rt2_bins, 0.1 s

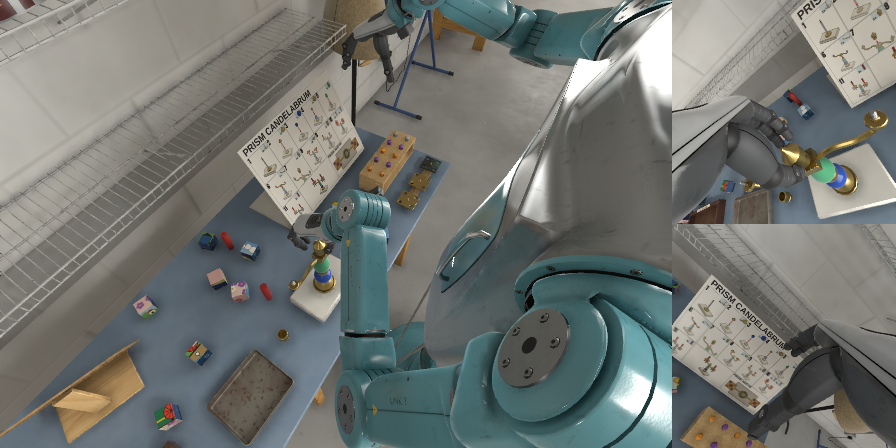R 479 -316 417, 0 0 -100, 100 0 0, 96, tips 15 -12 123, 21 106 124, 4 106 125. L 393 58 232, 0 -1 -100, -98 -20 0, 35, tips 15 -21 124, 24 -72 125, 6 -72 125. Base. Camera 145 347 875, 31 -46 -83, -85 -52 -3

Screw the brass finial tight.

0 128 128 128 128 128 128 0 128 128 128 128 128 128 128 128 128 128 128 127 127 130 166 162 128 128 128 128 128 128 128 128 128 128 128 128
